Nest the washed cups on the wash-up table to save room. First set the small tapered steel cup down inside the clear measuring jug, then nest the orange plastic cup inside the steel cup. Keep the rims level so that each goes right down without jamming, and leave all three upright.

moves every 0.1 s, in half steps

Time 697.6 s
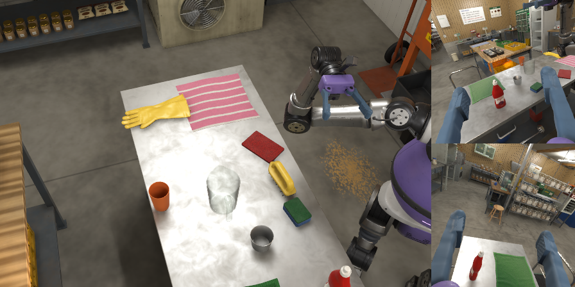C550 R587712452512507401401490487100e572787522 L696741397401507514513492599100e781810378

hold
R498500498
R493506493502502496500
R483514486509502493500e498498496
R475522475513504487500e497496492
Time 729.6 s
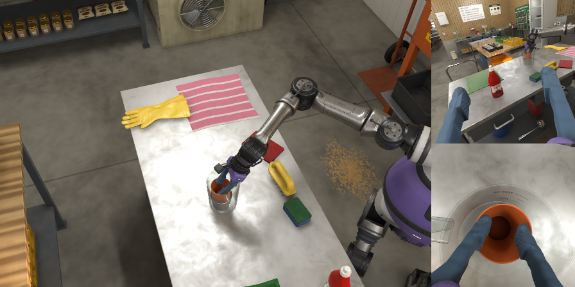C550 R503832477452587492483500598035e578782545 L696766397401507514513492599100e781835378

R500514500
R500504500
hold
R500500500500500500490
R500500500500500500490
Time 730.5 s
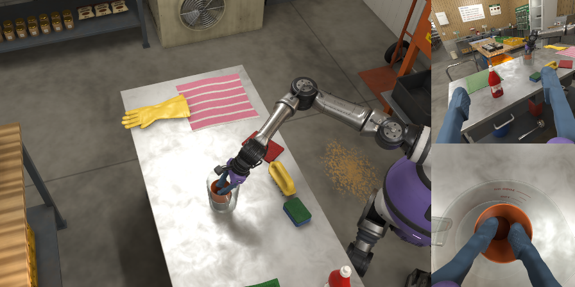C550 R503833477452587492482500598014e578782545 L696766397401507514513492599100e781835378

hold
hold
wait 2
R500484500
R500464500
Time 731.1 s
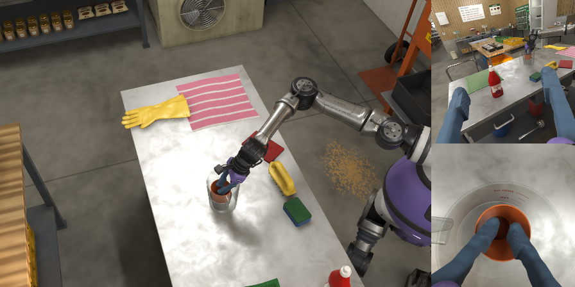C550 R503831477452587492482500598014e578781546 L696766397401507514513492599100e781835378

R500438500
R502420500
R506410501500500502500
R514412501499500506540
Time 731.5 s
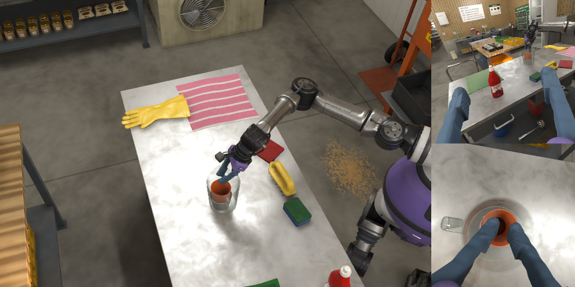C550 R504813477451587491482500598014e578781545 L696766397401507514513492599100e781835378

R536422506499500514540
R555432510496502522540
R567440513495502528540e544478557
R567450513495500528540
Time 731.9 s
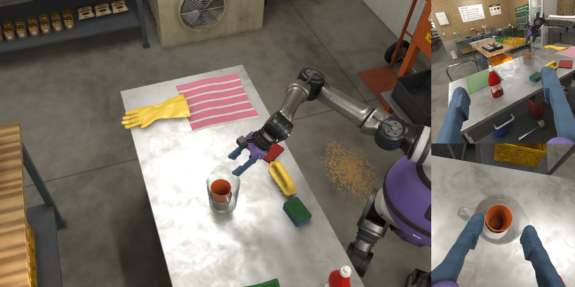C550 R517799479437577489483500599054e584777553 L696766397401507514514492599100e781835378

R553464510496500520540
R536476506497500512540
R518488502499500506530
hold
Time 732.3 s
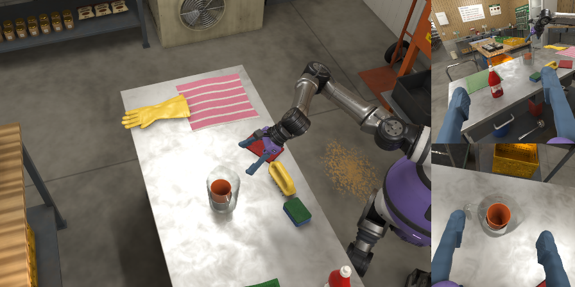C550 R523794481430571488483500599100e590775560 L696766397401507514514492599100e781835378

hold
hold
hold
hold
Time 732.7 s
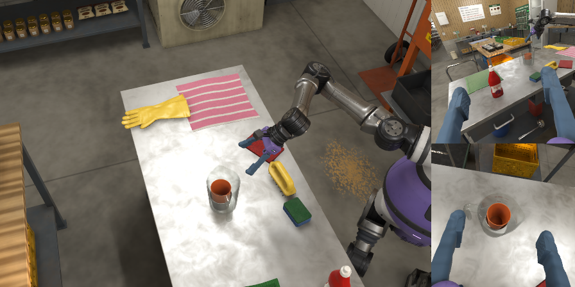C550 R523794481430571488483500599100e590775559 L696766397401507514514492599100e781835378

hold
hold
hold
hold
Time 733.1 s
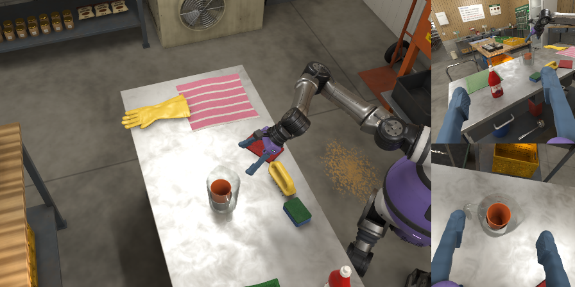C550 R523794481430571488483500599100e590775559 L696766397401507514513492599100e781835378

done
